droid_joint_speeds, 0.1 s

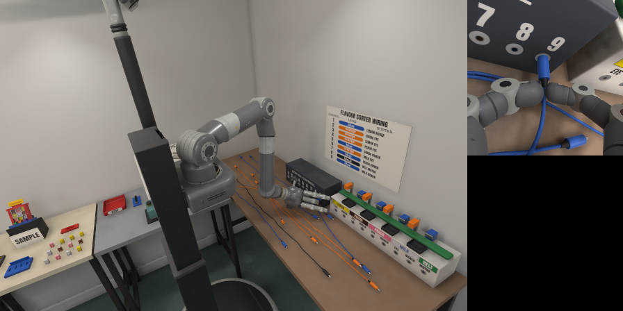R joints -21 80 -7 115 59 -83 98, 602 -26 38, 82 -34 -47, -10 -88 47, 1, tips 0 -14 158, 30 105 172, 0 10 159, -30 103 172. Torso joints 943. Base. Camera -148 -779 882, 36 82 -45, 88 -46 -14

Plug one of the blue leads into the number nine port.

[-0.03, -0.13, 0.01, 0.19, -0.03, -0.04, 0.04, 0.91, 0.000, -0.010, 0.000, 0.000, 0.033, -0.028, 0.000, 0.018, 0.004, 0.000, 0.020, -0.017, 0.001, 0.000, 0.000, 0.00]
